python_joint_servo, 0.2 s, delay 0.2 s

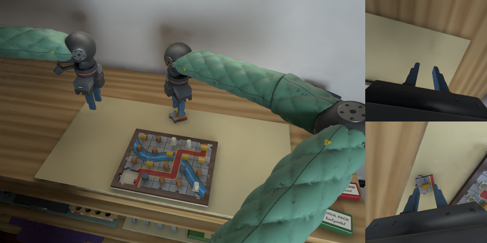R joints 105 35 -106 99 -79 81 -69, 798 -110 58, 0 0 -100, -75 -66 0, 34. L joints 114 44 -111 113 -76 80 -21, 708 157 95, 0 0 -100, 100 7 0, 34. Torso joints 502. Camera 77 -316 733, 69 18 -70, 27 -96 2
right.servo_j([1.836, 0.619, -1.848, 1.736, -1.387, 1.414, -1.213])
right.gripper.move(0.034)
left.servo_j([1.984, 0.761, -1.929, 1.973, -1.330, 1.391, -0.363])
left.gripper.move(0.034)
torso.move(0.502)

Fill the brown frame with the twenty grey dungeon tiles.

right.servo_j([1.811, 0.618, -1.856, 1.737, -1.411, 1.394, -1.208])
